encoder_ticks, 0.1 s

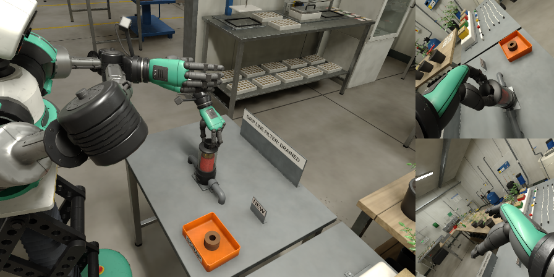R joints 126 33 -104 130 -148 105 2, 474 -55 597, 92 36 -14, 38 -91 15, 96, tips 15 -12 123, 21 106 124, 4 106 125, -13 107 122, -28 104 102. L joints 72 34 -77 68 99 -57 -42, 574 106 207, -1 0 -100, -39 92 0, 29, tips 19 -25 124, 24 -68 125, 5 -70 125, -10 -42 56, -22 -41 51. Torso joints 386. Base. Camera 241 -728 910, 29 74 -61, 95 -31 8
3487,2421,864,3529,365,3241,2076,96,15,-12,123,21,106,124,4,106,125,-13,107,122,-28,104,102,2866,2437,1168,2824,3177,1404,1568,29,19,-25,124,24,-68,125,5,-70,125,-10,-42,56,-22,-41,51,386,0,0,2048

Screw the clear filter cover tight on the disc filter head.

3486,2421,863,3526,363,3238,2076,96,15,-12,123,21,106,124,4,106,125,-13,107,122,-28,104,102,2863,2369,1206,2691,3251,1297,1335,14,17,-35,122,24,-64,124,6,-65,124,-10,-43,56,-21,-41,51,386,0,0,2048
